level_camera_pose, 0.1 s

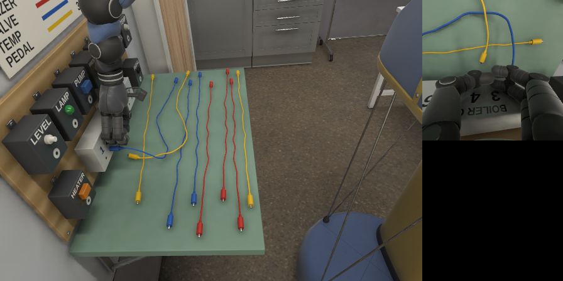R -308 512 590, -13 98 -14, -3 -15 -99, 0, tips 0 -8 157, 15 7 160, -15 6 159. Base. Camera 1410, -6 67 74, 100 9 0
R423628397487598486497485401000t500500500i500500500m500500500 B500500500

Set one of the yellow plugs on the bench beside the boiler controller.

R425626397i500499499m500499500
